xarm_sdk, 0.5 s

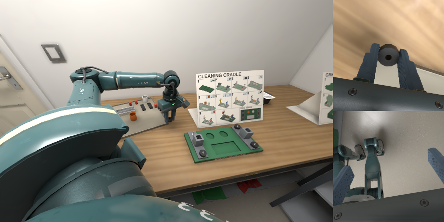R 329 -319 322, 0 0 -100, 0 -100 0, 110. L 377 381 87, -1 1 -100, -99 15 1, 28. Base. Head 49 37. Camera 86 66 465, 52 61 -60, 76 -65 0
right.set_servo_cartesian([329.0, -318.5, 322.0, 179.9, 0.0, 0.1])
right.set_gripper_position(850)
left.set_servo_cartesian([377.5, 381.2, 87.5, 179.6, 0.5, -98.7])
left.set_gripper_position(216)
base.move(0.0, 0.0, 0.0)
head.move(49.4, 37.2)

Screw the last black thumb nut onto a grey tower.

right.set_servo_cartesian([328.9, -318.6, 321.6, 180.0, 0.0, 0.0])
left.set_servo_cartesian([432.0, 276.6, 75.5, 180.0, 0.2, -71.2])
left.set_gripper_position(174)
base.move(0.2, 0.0, 0.0)
